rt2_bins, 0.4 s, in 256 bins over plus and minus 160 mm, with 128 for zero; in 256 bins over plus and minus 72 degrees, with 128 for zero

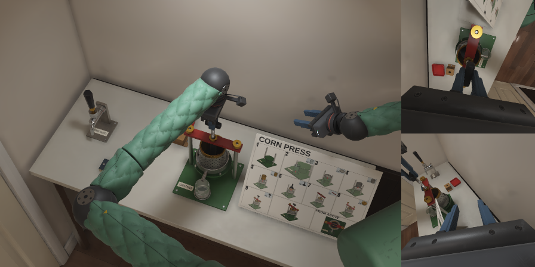R 753 -142 1137, 69 45 -56, 54 -84 -1, 44. L 806 148 1128, 1 1 -100, -82 57 0, 17. Base. Camera -145 404 2482, 56 -12 -82, -23 -97 -1

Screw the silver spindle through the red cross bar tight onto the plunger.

0 128 128 128 128 128 128 153 128 128 123 128 128 128 240 128 128 128
